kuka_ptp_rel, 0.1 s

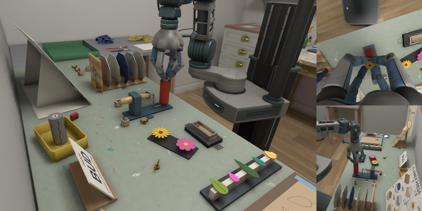R joints 45 -87 5 96 1 78 -5, 438 112 143, 0 0 -100, 70 72 0, 21, tips 0 -18 157, 20 0 157, 0 22 157, -20 0 157. Torso joints 457. Camera 688 820 411, -27 -84 -48, -96 28 4

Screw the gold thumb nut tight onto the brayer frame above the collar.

PTP_REL {A1 3.30, A2 -2.53, A3 2.10, A4 -2.67, A5 -2.48, A6 0.71, A7 14.90}
GRIP(6.1)
